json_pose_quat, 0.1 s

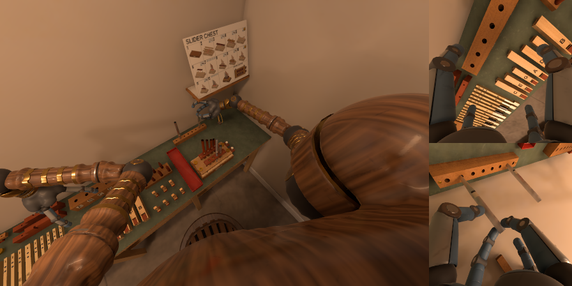R 833 -249 980, 50 73 -46, 23 40 89, 100, tips 0 -60 179, 15 -2 180, 0 59 179, -16 -2 180. L 537 541 980, 0 0 -100, 0 -100 0, 195, tips 0 110 179, 110 0 179, 0 -110 179, -110 0 179. Base. Head -25 56. Camera 103 -31 1715, 50 -24 -83, -42 -91 0
{"right": {"position": [0.833, -0.249, 0.980], "rotation": [0.163, 0.237, 0.822, 0.492], "gripper": 0.100, "thumb": [0.000, -0.060, 0.179], "index": [0.015, -0.002, 0.180], "middle": [0.000, 0.059, 0.179], "ring": [-0.016, -0.002, 0.180]}, "left": {"position": [0.537, 0.541, 0.980], "rotation": [0.000, -1.000, 0.000, 0.002], "gripper": 0.195, "thumb": [0.000, 0.110, 0.179], "index": [0.110, 0.000, 0.179], "middle": [0.000, -0.110, 0.179], "ring": [-0.110, 0.000, 0.179]}, "base": [0.000, 0.000, 0.000], "head": [-0.438, 0.980]}

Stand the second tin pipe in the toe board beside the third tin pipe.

{"right": {"position": [0.798, -0.253, 0.993], "rotation": [0.190, 0.229, 0.832, 0.468], "index": [0.005, -0.001, 0.174], "middle": [0.000, 0.060, 0.178], "ring": [-0.005, -0.002, 0.174]}, "left": {"position": [0.536, 0.541, 0.980]}, "head": [-0.435, 0.980]}
